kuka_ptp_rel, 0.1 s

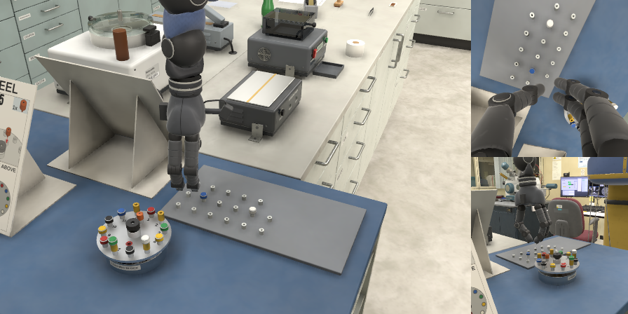R joints 87 23 -105 84 -69 2 48, 830 -51 98, -2 10 -100, -22 97 10, 15, tips 0 -20 177, 15 18 178, -15 18 178. Torso joints 874. Base. Camera 491 667 659, 27 -79 -55, -95 -32 0

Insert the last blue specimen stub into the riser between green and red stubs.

PTP_REL {A1 -0.81, A2 0.90, A3 0.05, A4 -0.13, A5 0.26, A6 -0.43, A7 1.38}
GRIP(15.1)
